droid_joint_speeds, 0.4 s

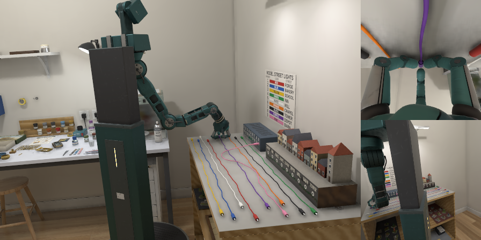R joints 53 20 87 8 -73 -133, 451 -325 10, 50 30 -81, -10 95 30, 15, tips 0 -16 136, 13 8 136, -13 8 137. Torso joints 666. Base. Camera -1257 -939 572, 86 45 -24, 45 -89 -7

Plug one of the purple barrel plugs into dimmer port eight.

[0.00, 0.00, -0.06, 0.00, 0.06, -0.01, 0.94, 0.000, 0.013, 0.003, -0.011, -0.007, 0.002, 0.013, -0.009, 0.000, 0.000, 0.000, 0.000, 0.000]
